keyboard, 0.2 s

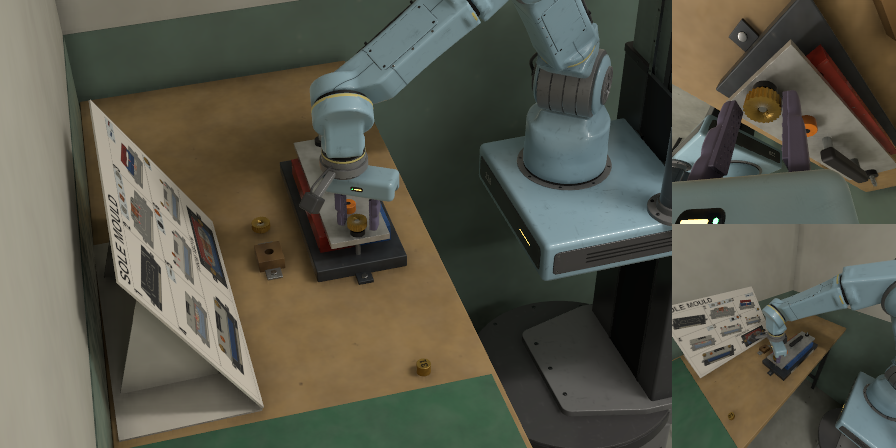R -31 1016 1318, -1 100 -1, -95 -1 30, 38. Base. Camera 1106, -3 62 79, 100 4 0

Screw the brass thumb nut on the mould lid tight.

> s7 q25 z6
